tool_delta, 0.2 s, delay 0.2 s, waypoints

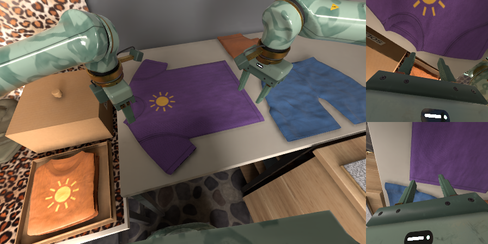R 203 356 346, 0 100 0, -63 0 78, 57. L -163 363 280, 0 100 0, 62 0 -78, 57. Base. Head -8 56. Camera 564, 0 83 56, 100 0 0

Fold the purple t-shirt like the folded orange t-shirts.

R485507522500500528491 L506509520500500528491
